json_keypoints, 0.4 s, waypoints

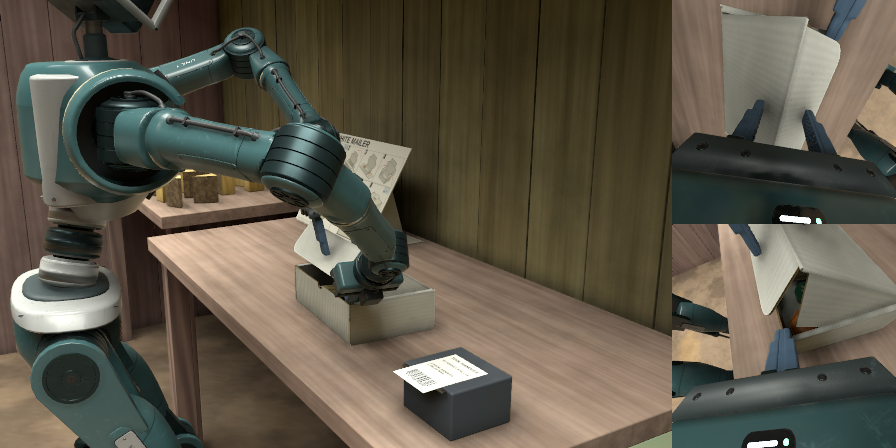R 415 -169 101, 4 80 -60, 100 -6 -1, 0. L 440 -57 166, 21 1 -98, -98 -5 -21, 54. Base. Camera -62 -1282 543, 36 90 -25, 93 -38 -1
{"right": {"points": [410.2, -264.9, 173.6, 405.2, -168.7, 101.4, 425.1, -169.8, 101.2]}, "left": {"points": [415.3, -58.2, 283.4, 404.2, -58.9, 158.3, 476.5, -55.4, 173.8]}, "base": [0.0, 0.0, 0.000]}

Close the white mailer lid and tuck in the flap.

{"right": {"points": [416.0, -270.7, 186.4, 407.4, -180.9, 106.6, 427.4, -181.4, 106.4]}, "left": {"points": [415.7, -57.9, 282.6, 404.9, -58.9, 157.6, 476.9, -55.4, 173.0]}}
